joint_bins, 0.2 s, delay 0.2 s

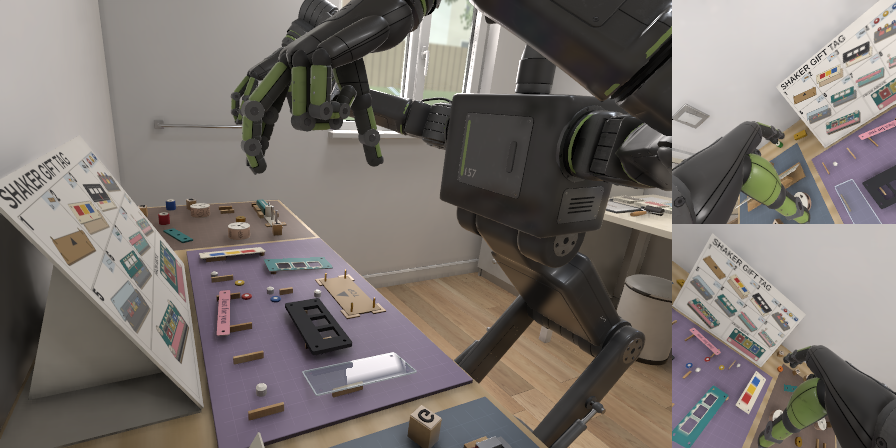R joints 105 51 -69 108 -102 98 -126, 480 -216 302, 0 0 -100, 100 0 0, 96, tips 15 -12 123, 23 106 124, 6 106 125, -10 40 67, -21 39 60. L joints 96 44 -61 93 69 -97 43, 548 228 294, 0 0 -100, -100 0 0, 96, tips 15 12 123, 23 -106 124, 6 -106 125, -10 -40 70, -22 -38 63. Torso joints 336. Base. Camera 683 568 345, -40 -86 -31, -91 40 5

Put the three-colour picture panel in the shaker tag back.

121 127 120 133 113 132 161 191 128 134 128 129 123 128 128 123 128 128 128 128 128 128 128 128 128 128 128 128 128 128 255 128 128 128 128 128 128 128 128 128 128 128 128 128 128 128 128 128 128 128
